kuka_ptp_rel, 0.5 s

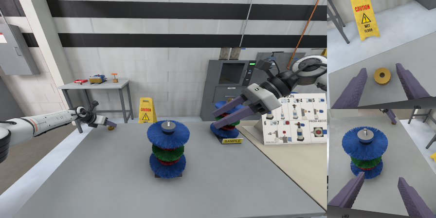R joints 110 53 -93 84 -49 71 -45, 544 -164 253, 18 68 -71, 97 -25 0, 78. L joints 92 40 -118 39 -51 32 -24, 767 443 38, 70 -10 -71, -15 -99 0, 68. Torso joints 228. Base. Camera 162 9 469, 90 8 -43, 9 -100 0

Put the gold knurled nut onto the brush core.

L: PTP_REL {A1 -2.07, A2 -0.36, A3 1.13, A4 -1.15, A5 0.68, A6 -0.78, A7 -1.51}
